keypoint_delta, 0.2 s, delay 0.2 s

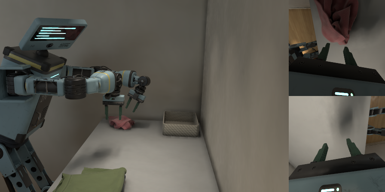R -152 485 1818, 0 100 1, -100 0 5, 60. L -78 544 2278, -42 91 0, 88 41 -25, 45. Base. Camera 682, 1 20 98, 100 -3 0

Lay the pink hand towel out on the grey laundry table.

R500500500 L502510518493498497491492474 B500500500
